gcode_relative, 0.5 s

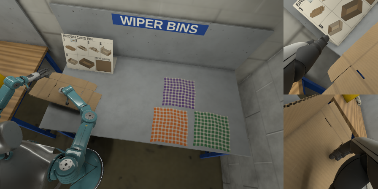R 571 118 837, 26 -1 -97, 16 99 3, 95, tips 17 -9 122, 21 96 126, 4 106 125. L 595 310 919, 14 -5 -99, -98 14 -15, 29, tips 55 -104 74, 27 -143 96, 4 -153 102. Base. Camera 140 -542 1978, 44 5 -90, 21 -98 5

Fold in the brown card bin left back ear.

T1 G91 G1 X0.0 Y0.0 Z0.0 A0.0 B0.0 C0.0 S91.7
T2 G91 G1 X77.0 Y-3.5 Z-14.4 A1.0 B-2.8 C5.1 S29.5
